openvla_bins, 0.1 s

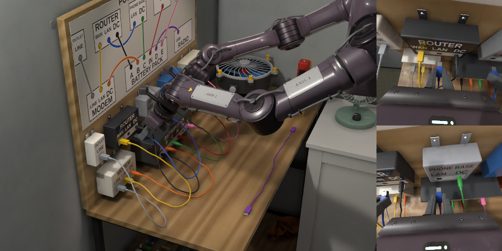R -80 -37 1825, -51 59 62, 42 -46 78, 14. L -142 30 1711, -51 59 63, 42 -47 78, 14. Base. Camera 1085, -1 -86 -50

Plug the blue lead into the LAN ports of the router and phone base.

126 127 129 128 128 128 0 127 128 128 128 128 128 0 128 128 128
